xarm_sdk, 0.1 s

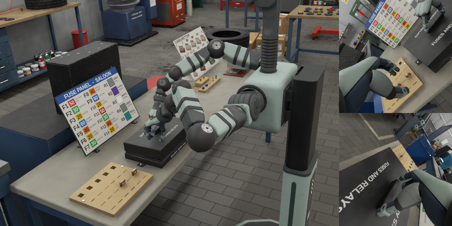R 514 137 96, 0 -1 -100, -3 100 -1, 53, tips 14 -6 105, 13 82 106, 6 38 53, -8 36 47. L 385 347 182, 1 1 -100, -100 -2 -1, 41, tips 13 -12 104, 20 -66 105, 5 -66 105, -8 -34 56. Base. Camera -355 1390 920, 48 -75 -44, -86 -51 -6
right.set_servo_cartesian([513.7, 137.3, 96.2, -179.7, 0.1, -178.3])
right.set_gripper_position(558)
right.move_thumb(14.0, -5.6, 104.8)
right.move_index(13.4, 82.2, 105.6)
right.move_middle(5.6, 37.7, 53.0)
right.move_ring(-8.3, 36.5, 46.8)
left.set_servo_cartesian([385.5, 347.0, 181.5, -179.6, 0.3, -88.8])
left.set_gripper_position(434)
left.move_thumb(12.7, -12.4, 104.3)
left.move_index(19.8, -66.1, 105.3)
left.move_middle(4.9, -66.1, 105.5)
left.move_ring(-8.3, -33.7, 55.5)
base.move(0.0, 0.0, 0.0)

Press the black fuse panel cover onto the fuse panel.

right.set_servo_cartesian([513.6, 137.1, 95.2, -179.7, 1.4, -177.9])
right.set_gripper_position(400)
right.move_thumb(14.5, 28.4, 105.8)
right.move_index(14.7, 48.4, 104.7)
right.move_middle(5.6, 37.7, 52.9)
right.move_ring(-8.3, 36.1, 46.8)
left.set_servo_cartesian([385.2, 347.1, 181.6, -179.6, 0.3, -88.8])
left.set_gripper_position(438)
left.move_thumb(12.6, -12.5, 104.4)
left.move_index(19.8, -66.4, 105.5)
left.move_middle(4.9, -66.3, 105.5)
left.move_ring(-8.3, -33.6, 54.9)
base.move(0.0, -0.1, 0.0)
